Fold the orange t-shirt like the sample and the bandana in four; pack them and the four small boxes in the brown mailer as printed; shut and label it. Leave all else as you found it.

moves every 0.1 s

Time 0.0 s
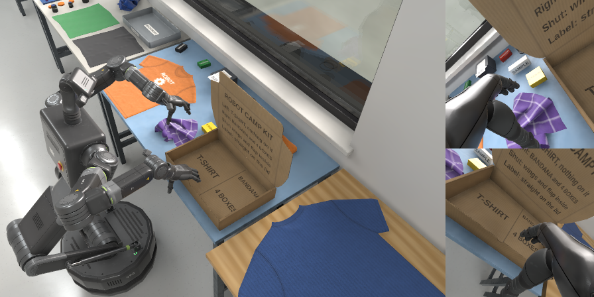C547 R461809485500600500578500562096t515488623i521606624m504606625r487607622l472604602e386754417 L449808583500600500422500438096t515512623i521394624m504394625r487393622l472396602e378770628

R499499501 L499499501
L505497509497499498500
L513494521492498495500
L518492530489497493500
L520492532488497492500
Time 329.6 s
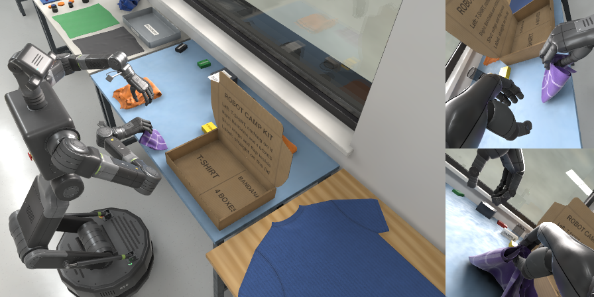C547 R412819576552577538561436546000t516545621i519560626m504557625r487552621l473554610e425806487 L402805609500600500409500542043t514482625i521424625m504424625r487423622l473421609e308773638

R516468506e512487506
R517470505e511487505
R518469504499501502500r500499500e512485504
R520469502498501503500i501479492e512484503
R523468499498501503500e514483500
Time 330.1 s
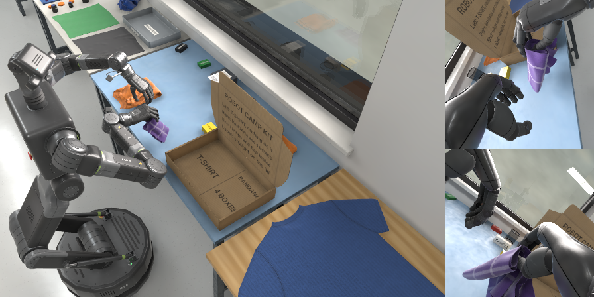C547 R422803579550579536564439547000t516545622i519560626m504557625r487552621l473554610e431799490 L402805609500600500409500542043t514482625i521424625m504424625r487423622l473421609e308773638

R526468496498501504500m500490496e515482497
R527470493498501504500t503524487l500499500
R528474491497501504500
R528480490497501504500t503525487i500479491r500499500
R527485489498501503500
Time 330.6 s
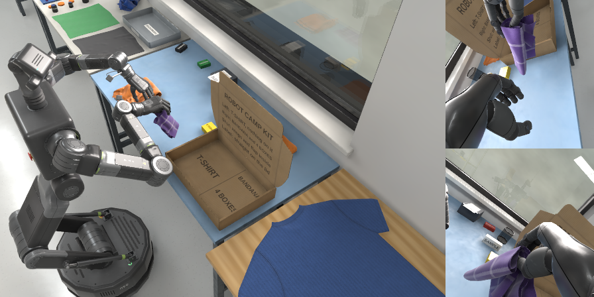C547 R436790575544584531569446548000t517544622i522559626m503557625r487551621l472553610e438790486 L402805609500600500409500542043t514482625i521424625m504424625r487423622l473421609e308773638

R526492487499501502500
R525496485e509492476
R525499484500500500500
R526499482
R527499481
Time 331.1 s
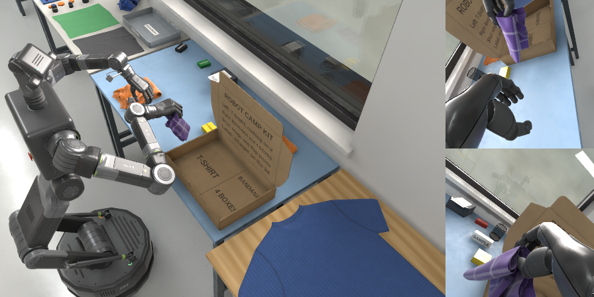C547 R451789567543585530570448549000t518545622i524559626m503556625r487551621l472553610e443786473 L402805609500600500409500542043t514482625i521424625m504424625r487423622l473421609e308773638

R527499479
R528499478e503490467
R528499477e503488466
R529499476
R528499476
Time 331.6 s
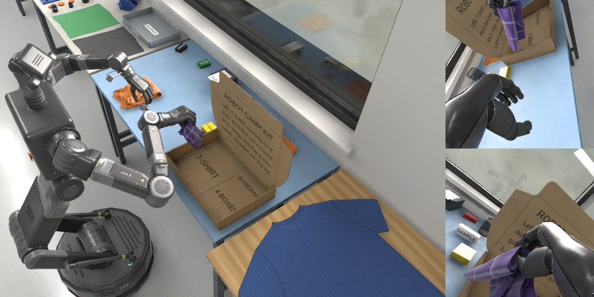C547 R466789556543585530570448549000t518545622i524559626m503556625r487551621l472553610e444782455 L402805609500600500409500542043t514482625i521424625m504424625r487423622l473421609e308773638

R529498475
R528499474
R528499474
R526499475
R526499474e494485473
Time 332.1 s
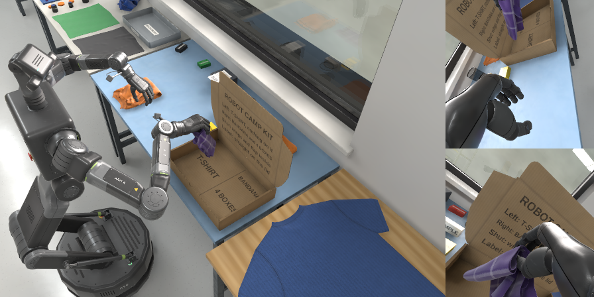C547 R481789542543585530570448549000t518545622i524559626m503556625r487551621l472553610e441776439 L402805609500600500409500542043t514482625i521424625m504424625r487423622l473421609e308773638

R525499474e494483475
R524498474
R523500475
R523501475
R523502475
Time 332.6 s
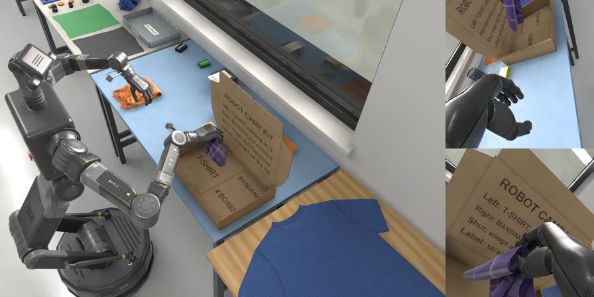C547 R495790529543585530570448549000t518545622i524559626m503556625r487551621l472553610e438769426 L402805608500600500409500542043t514482625i521424625m504424625r487423622l473421609e308773638

R522503475
R522504475
R522506475
R522507474
R521508474
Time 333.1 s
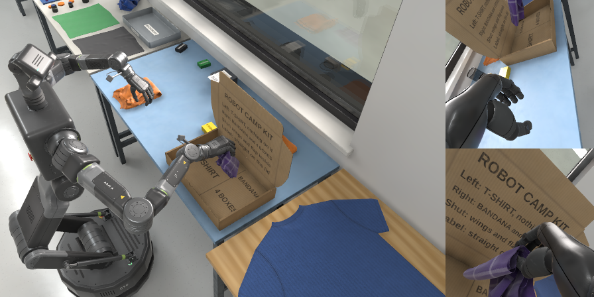C547 R507793515543585530570447549000t518545622i524559626m503556625r487551621l472553610e434764419 L402805608500600500409500542043t514482625i521424625m504424625r487423622l473421609e308773638

R521508475
R519508476
R517507478
R513505483
R508503489
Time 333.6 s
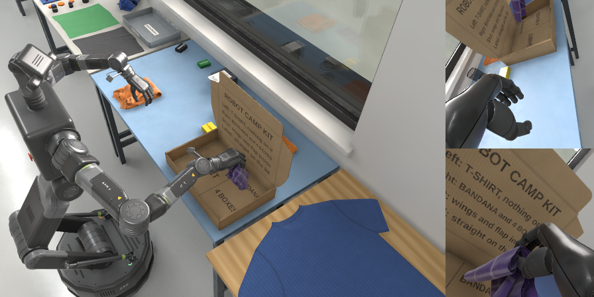C547 R517798504543585530570447549000t518545622i524559626m503556625r487551621l472553610e431762415 L403805608500600501409500542043t514482625i521424625m504424625r487423622l473421609e308773638

R504500494
hold
hold
hold
hold
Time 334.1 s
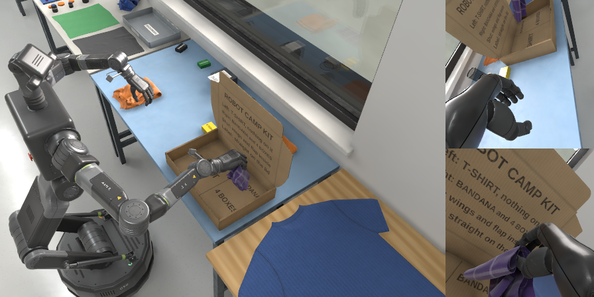C547 R518798503543585530570447548000t518545622i524559626m503556625r487551621l472553610e431762415 L402805608500600501409500542043t514482625i521424625m504424625r487423622l473421609e308773638

R498499501
R497499502
hold
hold
hold
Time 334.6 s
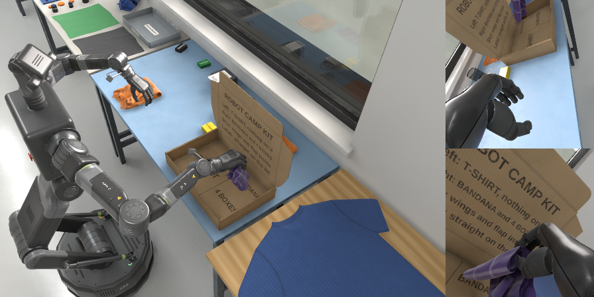C547 R517798503543585530570447548000t518545622i524559626m503556625r487551621l472553610e431762415 L402805608500600501409500542043t514482625i521424625m504424625r487423622l473421609e308773638

hold
hold
hold
hold
hold
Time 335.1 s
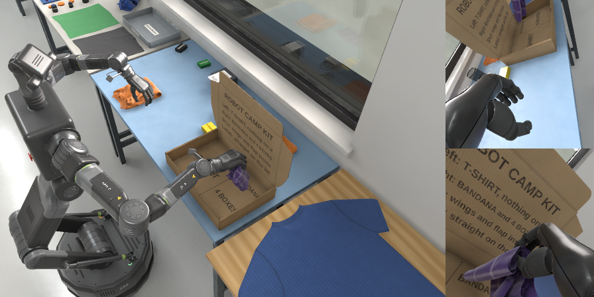C547 R517798503543585530570447548000t518545622i524559626m503556625r487551621l472553610e431762415 L403805608500600501409500542043t514482625i521424625m504424625r487423622l473421609e308773638

hold
hold
hold
hold
hold
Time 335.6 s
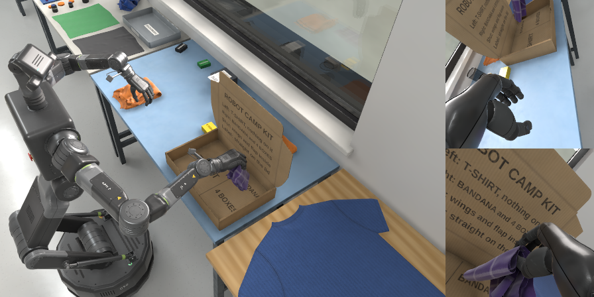C547 R517798503543585530570447548000t518545622i524559626m503556625r487551621l472553610e431762415 L403805608500600501409500542043t514482625i521424625m504424625r487423622l473421609e308773638

hold
hold
hold
R501500501499500502500
R503501503497500503500
R505502504496500505500
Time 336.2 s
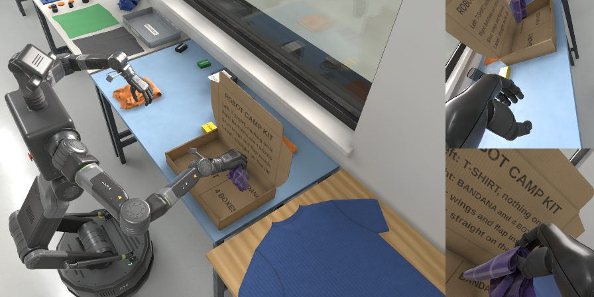C547 R518799503541587529571450549000t518545622i524559626m503556625r487551621l472553610e432762416 L402805608500600501409500542043t514482625i521424625m504424625r487423622l473421609e308773638

R506503505495500507500
R507504505494500508500
R508505506494500508500e512498516
R509505506494500509500
R509504506494500509500
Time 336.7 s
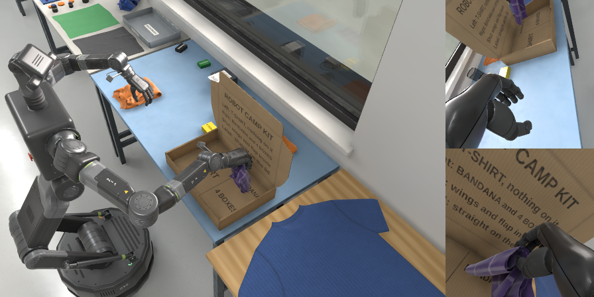C547 R522802506527594519577466554000t518544622i524559626m503556625r487551621l472553610e438761424 L403805608500600501409500542043t514482625i521424625m504424625r487423622l473421609e308773638

R508505506494500509500
R508505505493500509500
R508505506493500508500
R508504506494500508500
R508504505494500508500
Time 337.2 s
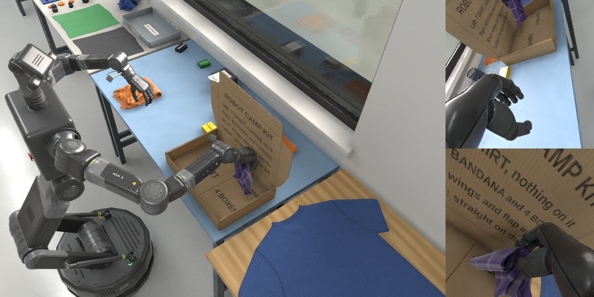C547 R526806509511599508581487557000t518544622i524559626m503556625r487551621l472553610e445762437 L403805608500600501409500542043t514482625i521424625m504424625r487423622l473421609e308773638

R507503504495500507500
R505503504496500505500
R503502502497500504500
R501500501
hold
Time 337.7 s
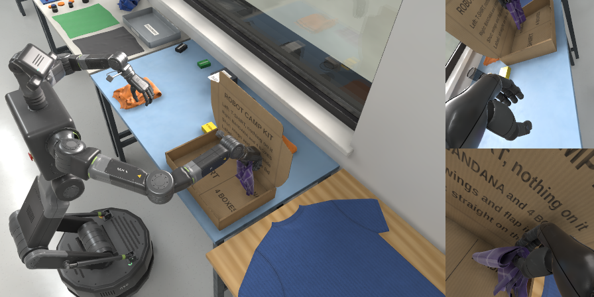C547 R529808510501600502582498558000t518544622i524559626m503556625r487551621l472553610e448762446 L403805609500600501409500542043t514482625i521424625m504424625r487423622l473421609e308773638

hold
hold
hold
hold
R499498499
hold
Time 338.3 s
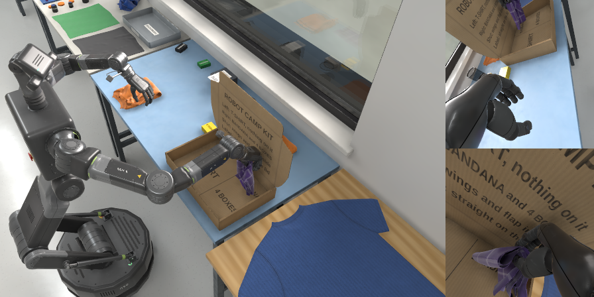C547 R529808510501600502582498557000t518544622i524559626m503556625r487551621l472553610e448762446 L403805609500600501409500542043t514482625i521424625m504424625r487423622l473421609e308773638

hold
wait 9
R498499500
R497499499 B502500500
R495499497 B504500500
R494499497 B506500500
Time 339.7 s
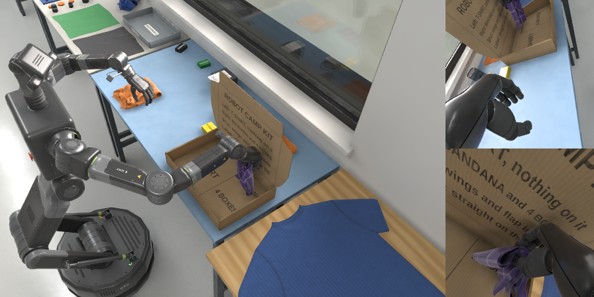C547 R529808509502600502582498557000t518544622i524559626m503556625r487551621l472553610e448762445 L403805609500600501409500542043t514482625i521424625m504424625r487423622l473421609e308773638

R493499496 B508500500
R491498494 B511500500
R489498492 B513500500
R488499492 B514500500
R487499492 B514500500
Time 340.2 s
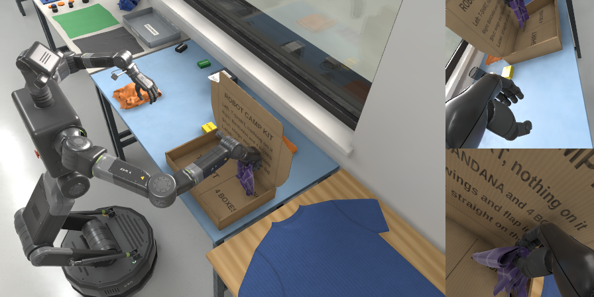C547 R529808510502600502582498557000t518544622i524559626m503556625r487551621l472553610e451762442 L408805612500600500409500542043t514482625i521424625m504424625r487423622l473421609e313773642

R486498492 B515500500
R486498491 B515500500
R487499491 B515500500
R487498492 B515500500
R488498493 B514500500
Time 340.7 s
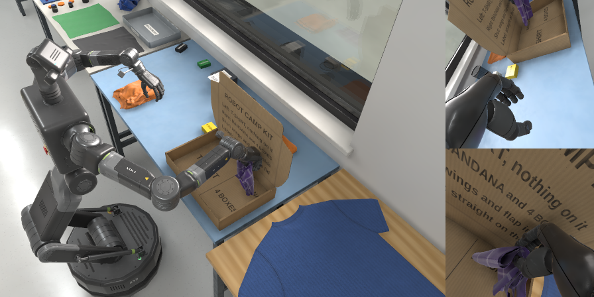C547 R529808510502600502582498557000t518544622i524559626m503556625r487551621l472553610e454761439 L415805617500600501409500542043t514482625i521424625m504424625r487423622l473421609e320773646

R489499493 B512500500
R490498493 B510500500
R492497495 B508500500
R494498497 B505500500
B503500500
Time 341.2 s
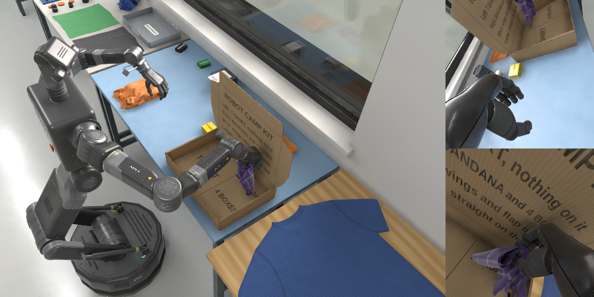C547 R529808510502600502582498557000t518544622i524559626m503556625r487551621l472553610e455760437 L419805620500600500409500542043t514482625i521424625m504424625r487423622l473421609e324773649

hold
R498498500
hold
hold
R499499500
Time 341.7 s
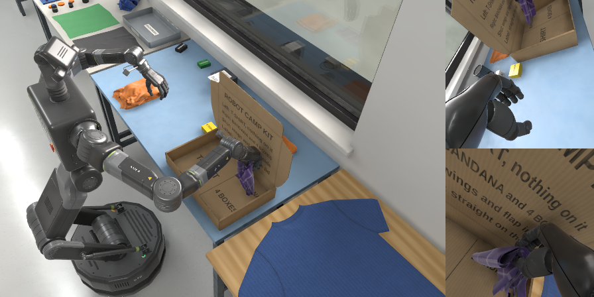C547 R529808510501600502582498557000t518544622i524559626m503556625r487551621l472553610e456760437 L419805620500600501409500542043t514482625i521424625m504424625r487423622l473421609e324773649

hold
hold
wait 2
R498497499499497500500
R496496498499494500500
R495496496498490499500
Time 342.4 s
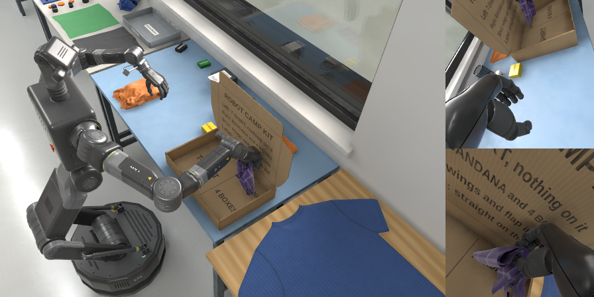C547 R529807509501600501579498561000t518544622i524559626m503556625r487551621l472553610e455760437 L419805620500600501409500542043t514482625i521424625m504424625r487423622l473421609e324773649

R494496495497487499500
R493495494497485500500
R492495494497483500500
R492495494496482499500
R493496495496482499500l500499500
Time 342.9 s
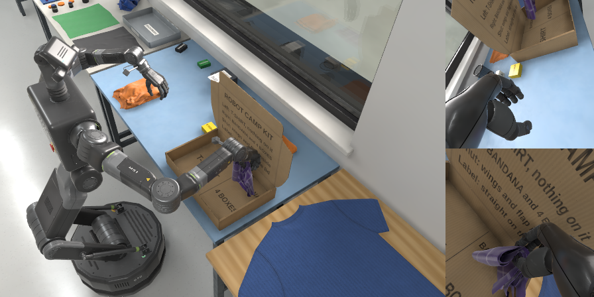C547 R526806506503600495559502581000t518545622i524559626m503556625r487551621l472553610e455759435 L419805620500600501409500542043t514482625i521424625m504424625r487423622l473421609e324773649

R494497496496483500500
R495497496496483500500
R496497497496482500500
R496498498497482499500
R497498499496483499500
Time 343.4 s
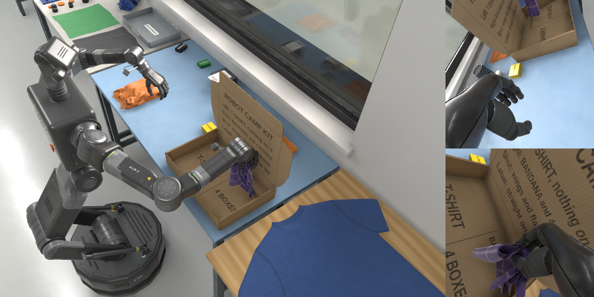C547 R524805504507599490529507595000t518545622i524559626m503556625r487551621l472552610e456759437 L419805620500600501409500542043t514482625i521424625m504424625r487423622l473421609e324773649

R498499499495483499500
R499499500495483499500
R499500500495483498500m501491496
R499500501495483498500r500499500
R499500500495483498500
